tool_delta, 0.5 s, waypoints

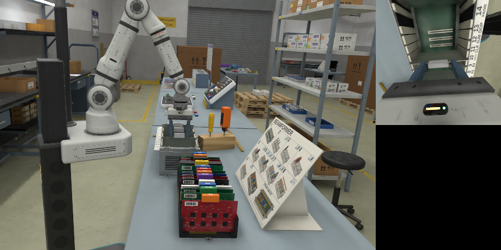R -20 414 1391, 0 100 -2, -100 0 -6, 64. Base. Camera 549, 1 26 97, 100 -5 0

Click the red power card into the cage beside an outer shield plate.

R521496454500500500500 B500500500
